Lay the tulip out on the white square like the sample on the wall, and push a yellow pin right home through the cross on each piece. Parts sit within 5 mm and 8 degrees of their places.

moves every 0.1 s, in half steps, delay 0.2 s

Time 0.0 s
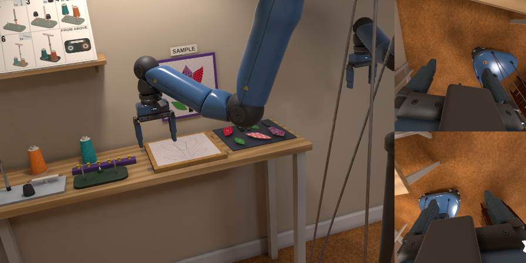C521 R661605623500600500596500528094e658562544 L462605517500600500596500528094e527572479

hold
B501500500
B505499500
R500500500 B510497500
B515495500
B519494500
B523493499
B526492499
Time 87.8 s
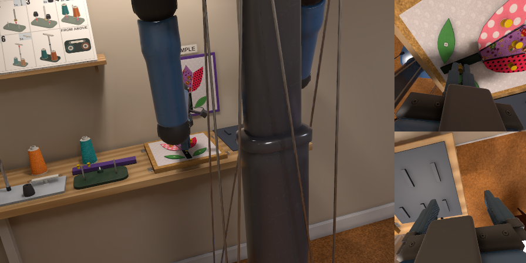C521 R588620652500600500596500526094e583577574 L478642587500600500532500595010e477591508

L500516500
L502518499
L502520499
L499522498
hold
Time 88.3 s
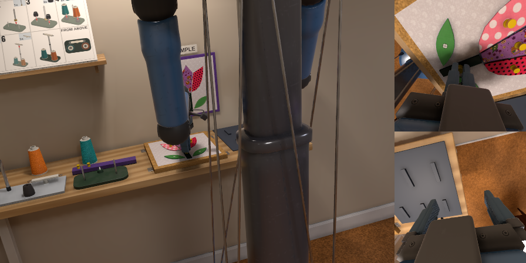C521 R588620652500600500596500526094e583577574 L478645587500600500532500595010e477591508

hold
hold
hold
L501510497500500500512
L501502497
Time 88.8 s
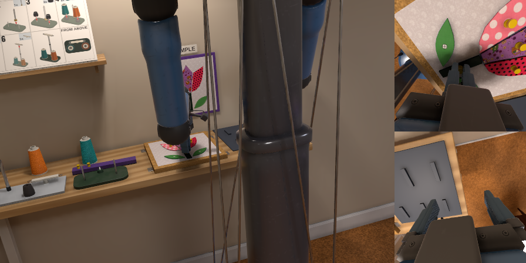C521 R588620652500600500596500526094e583577574 L478645587500600501533500595010e477591508

L501500497
L500496500
L500482500
L497468499
L479458499
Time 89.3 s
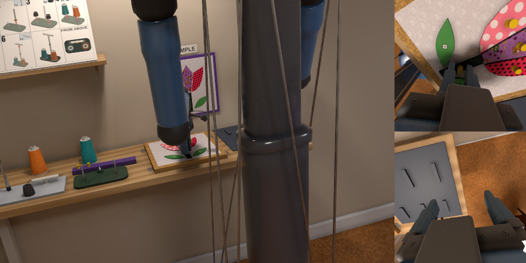C521 R588621653500600500596500526094e583577574 L478645587500600500533500595022e477592507

L456456498
L428470497
L409488494
L400498494
L399500492498500501500
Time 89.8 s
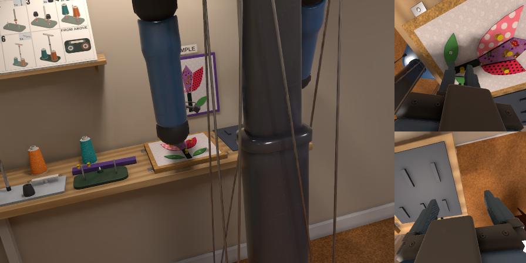C521 R588620652500600500596500526094e583577574 L469636587500600501533499595022e475591508

L400500494
L400500494
L400500494
L400500494
L398500495
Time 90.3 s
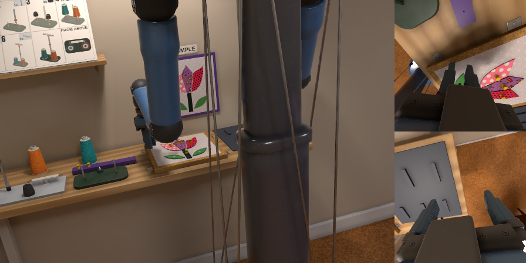C521 R588620652500600500596500526094e583577574 L441635585501600500533500595022e470590512

L398500495
L400500494
L401498493
L400498494
L400500494
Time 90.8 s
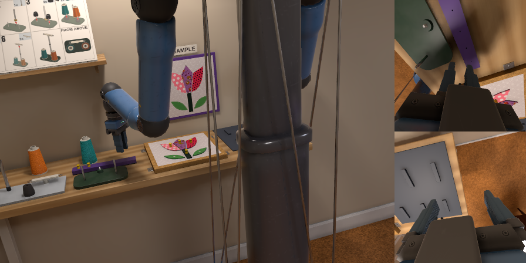C521 R588620652500600500596500526094e583577574 L413636583501600500533500595022e459587519

L401502493
L409504494
L432510495
L458516497
L481512499
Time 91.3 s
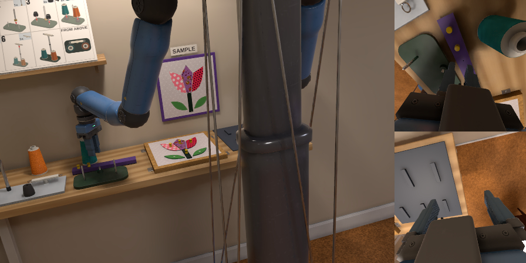C521 R588620652500600500596500526094e583577574 L386636582501600500533500595022e444580527

hold
hold
hold
hold
L503514501
